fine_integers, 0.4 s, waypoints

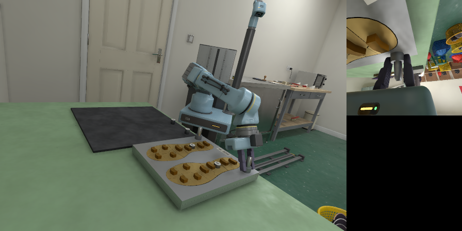R 760 280 46, 31 34 -89, -73 68 0, 26. Camera 1356 172 336, -92 -25 -31, -31 94 17
76044,28006,4627,-10685,24717,2661,2578

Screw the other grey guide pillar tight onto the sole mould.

76126,28121,4623,-9259,25189,2307,24
